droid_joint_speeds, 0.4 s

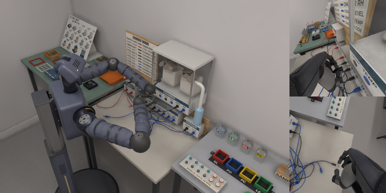R joints 112 63 -106 132 -88 83 -16, 414 -201 1030, 18 60 -78, 0 -79 -61, 9, tips 18 30 106, 18 64 108, 7 43 74, -10 40 66, -22 39 60. L joints 101 0 -118 69 -96 102 -2, 612 83 981, 40 11 -91, 26 -97 0, 2, tips 18 -35 106, 18 -57 108, 7 -46 62, -10 -44 55, -22 -43 50. Torso joints 703. Base. Camera -142 -1208 2133, 39 69 -61, 88 -48 1

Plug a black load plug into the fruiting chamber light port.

[0.00, 0.00, 0.00, 0.00, 0.00, 0.00, 0.00, 0.90, 0.000, 0.000, 0.000, 0.000, 0.000, 0.000, 0.000, 0.000, 0.000, 0.000, 0.000, 0.000, 0.000, 0.000, 0.000, -0.04, -0.02, 0.02, -0.20, 0.05, 0.01, -0.15, 1.00, 0.000, 0.000, 0.000, 0.000, 0.000, 0.000, 0.000, 0.000, 0.000, 0.000, 0.000, 0.000, 0.000, 0.000, 0.000, 0.000, 0.000, 0.000, 0.000]
